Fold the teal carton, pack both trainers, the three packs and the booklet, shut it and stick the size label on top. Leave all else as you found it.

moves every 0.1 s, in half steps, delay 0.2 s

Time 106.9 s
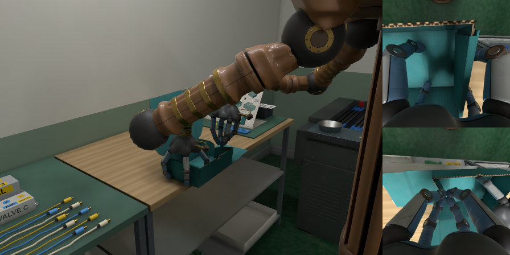C519 R534628583481598493403480485005t500488679i513500680m500512680r487500680e648569614 L491653549499600499511499401127t500569679i579500679m500423679r432500679e472567449

R563510584484498521500t500494500i506500500m500507500r493500500 Li502508501
R563520582483500518500t500498500i503500500m500502500r497500500
R562526579482500517500t500493500i508500500m500507500r492500500
R561528576484498516500t500489500i512500500m500511500r489500500
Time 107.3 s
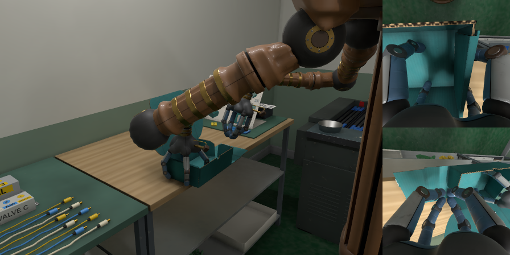C519 R547628602464591481409461487014t500483679i516500679m500516679r484500679e676566609 L492653549499600499511499401126t500569679i579501679m500423679r432500679e472567449

R541518550490498510500t500485500i516500500m500516500r484500500 Li503507500
R516506518495500504500t500483500i518500500m500518500r482500500
Rm500514501 Lm503493500
hold
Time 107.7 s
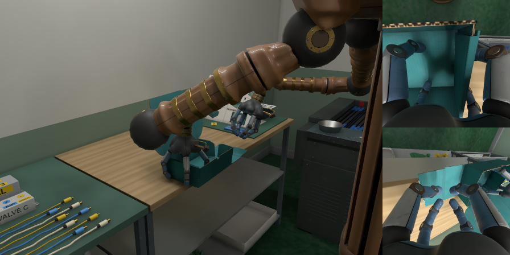C519 R559633617454584471414450492036t500471679i528500678m500527678r473500678e688570600 L492653549499600499511499401126t500569679i579501679m500423679r432500679e472567449

Li502507501
Rm500501500
hold
R513510498499500502500t500499500i502500500m500501500r498500500
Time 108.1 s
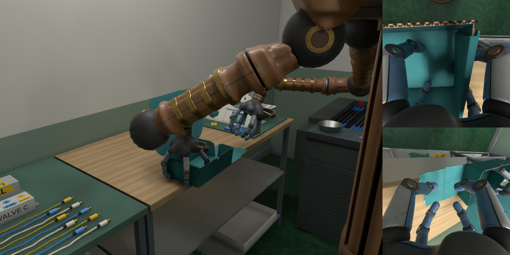C519 R559633617454583470414449492061t500459679i540500678m500541679r460500678e689570600 L491654549499600499511499401126t500569679i580501678m500423679r432500679e472567449

R541540500494498503500e523514474 Li501506501
R567562502487498507500t500497500i503500500m500503500r497500500e535524457
R575570504486498508500m500502500e534530450
R565572501487498507500e521530457
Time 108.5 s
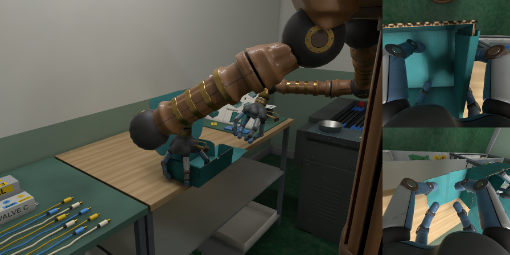C519 R565639617452582467415448493063t500459679i542500678m500541679r458500678e691572597 L492654549499600499511499401126t500569679i579501678m500423679r432500679e472567449

R541570495e503528470 Li501506502m503494501
R516562491497500501500e492524482
R496542486
R482520479r499500501
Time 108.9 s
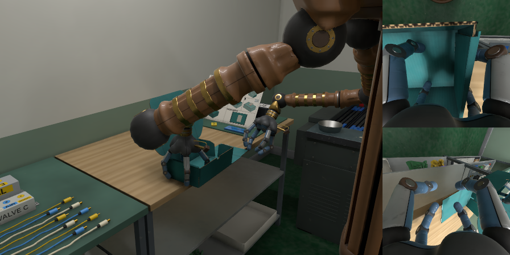C519 R577655617449576461418443497067t500456679i544500678m500543679r457500678e697578587 L492653549499600499511499401127t500569679i579501678m499423679r432500679e472567449

R467504468
R462484466499498497500 Li501505501m504494501
R469450477r497503501
R476424494497496496500r497504501
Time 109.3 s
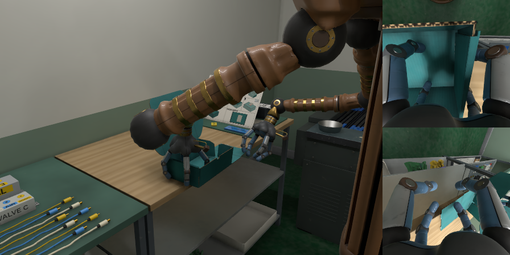C519 R573659612448576461418443498067t500456679i544500678m500543679r459498679e695582584 L492653549499600499511499401127t500569679i579501679m499423679r432500679e472567449

R466416504494494494500r497503501e474462556
R452418508492494493500r498502500e457462567
R443422505489494494500r499502500e448468563
R439426499488496496500e445472555
